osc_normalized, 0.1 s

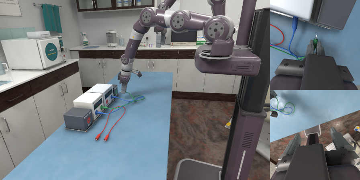R 395 -144 332, 6 0 -100, 0 -100 0, 94. L 576 88 61, 21 -5 -98, 21 -97 9, 12. Base. Camera 86 1001 482, 38 -85 -37, -92 -39 -4

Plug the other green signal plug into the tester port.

[0.001, -0.002, -0.001, 0.000, 0.000, 0.000, -1.00, 0.024, -0.020, -0.014, -0.003, -0.001, -0.027, 1.00, 0.000, 0.000, 0.000]
